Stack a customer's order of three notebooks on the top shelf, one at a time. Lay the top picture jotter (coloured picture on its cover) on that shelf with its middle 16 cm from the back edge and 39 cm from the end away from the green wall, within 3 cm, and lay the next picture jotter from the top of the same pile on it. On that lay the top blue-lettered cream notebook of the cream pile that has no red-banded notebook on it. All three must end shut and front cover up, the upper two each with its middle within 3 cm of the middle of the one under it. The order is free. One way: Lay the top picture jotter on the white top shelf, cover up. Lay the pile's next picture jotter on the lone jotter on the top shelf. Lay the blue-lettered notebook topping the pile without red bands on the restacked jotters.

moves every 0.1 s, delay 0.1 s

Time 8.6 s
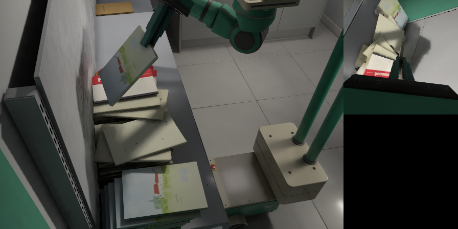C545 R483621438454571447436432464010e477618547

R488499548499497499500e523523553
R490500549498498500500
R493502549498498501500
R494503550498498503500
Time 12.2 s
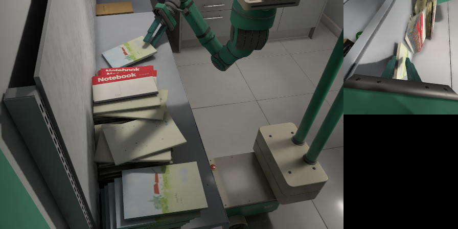C545 R476692546452546425457414474034e568733581

R511501507505500493500e514477523
R511501507506500491500e515473526
R508500505e510482517
R503500502501500498500
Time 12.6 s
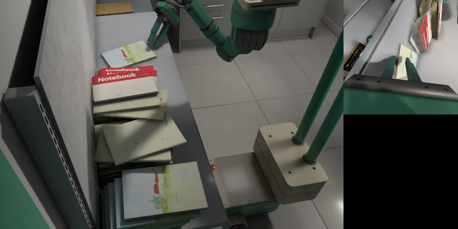C545 R480693549458557429448421468034e575725589

hold
hold
R506488486503500499531
R512476471505501497500
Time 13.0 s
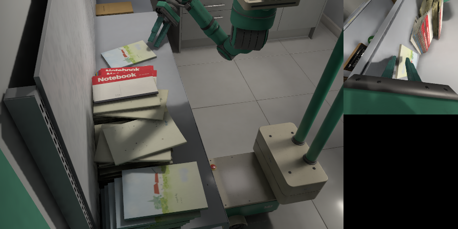C545 R481692549458557430447422468036e576724590

R511473464506502496500
R506473462506502496500
R502473458506502497500
R500474456506501497500
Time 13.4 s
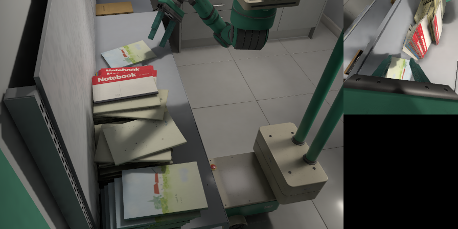C545 R485680533460567437441429462065e571711600

R498475455506501496500e463443523
R497476455505502496500
R496476455505502496500
R496477454504501497500
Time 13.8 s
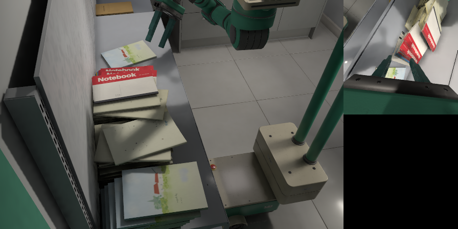C545 R484669513462575446436437457065e554685610

R496479453504502497500
R497480453504502496500
R498481453504502497500
R499483453504502497500
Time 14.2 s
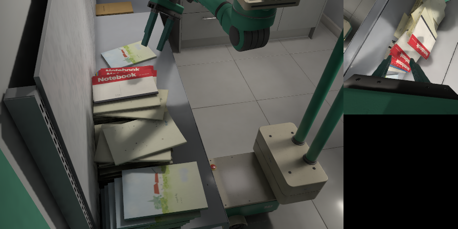C545 R483660492465581453431444454065e530654608

R501485453503503497500
R502487453503503498500
R505490452502503499500
R508494452502503500500
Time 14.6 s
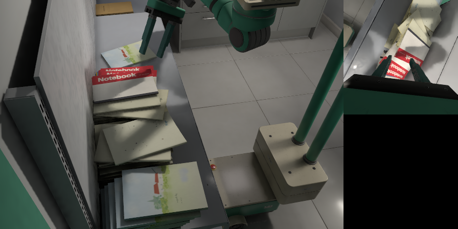C545 R484654471467585460426450454065e510627593

R512497452501504500500
R516499452501504501500e465471446
R518501454500504502500e454491436
R520503454500505503500e452500427
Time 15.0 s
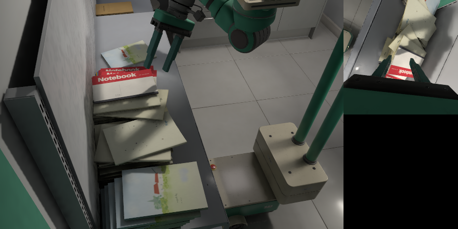C545 R490653449463586465424451458065e496608571

R523504455500505504500e459499421
R524506455499505504500e469496419
R524507455499505504500e481490421
R525508454499505504500e495478425
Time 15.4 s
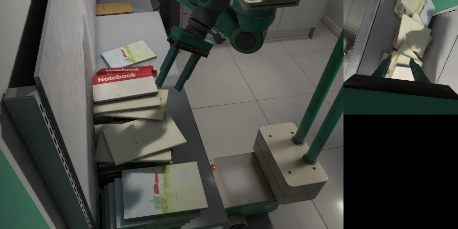C545 R500655429456584468424446464065e479607537

R525508455498505504500e505475429
R524509456498505504500e503490425
R524510456498505503500e505499422
R525511454498505503500e507509421
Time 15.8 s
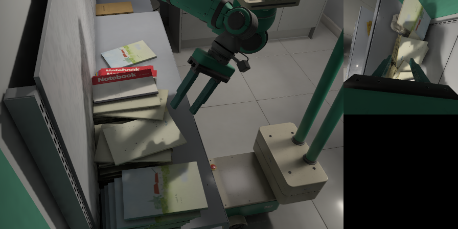C545 R511659409448580470425441472065e478599503

R525511454498505504500e513509424
R524512454498505503500e521503432
R524511454498505503500e526500440
R521512453498505503500e528503444
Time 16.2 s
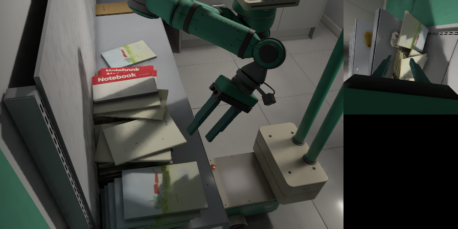C545 R522664389442577473426436480065e485601469

R517513454498504503500e527507450
R514514455498504502500
R506515460498503502500
R496516466498502502500
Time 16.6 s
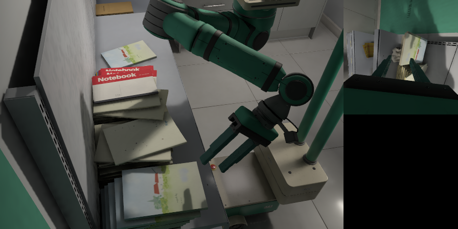C545 R529670369437574476427433487065e497604446

R479516478
R465516488
R465512496
R475507498
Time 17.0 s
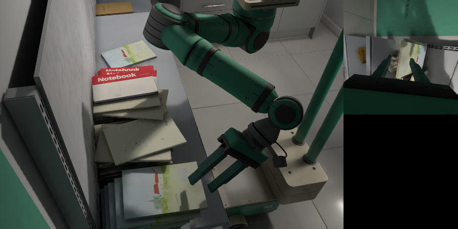C545 R519677360435572476428432489065e497609442

R489503499
R499501499499500500500
R500500500
R497499501
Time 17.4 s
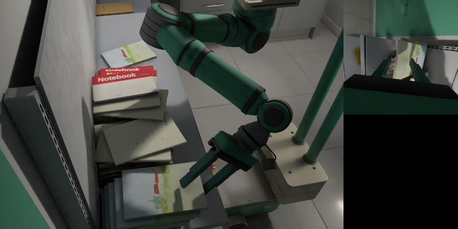C545 R516679359435572475428432489065e495610445

R497499501
R499500501500500500460
R500500499500500500460
R501499496500500500460
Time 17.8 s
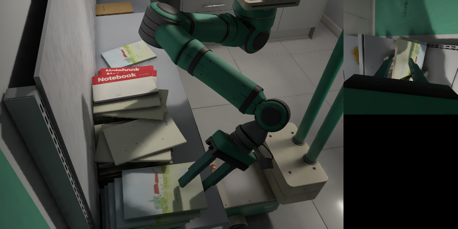C545 R514679360435572476428432489043e494610446

R501500494500500499490
R501502495500499498490
R501502496500499498490
R501501496501500498490
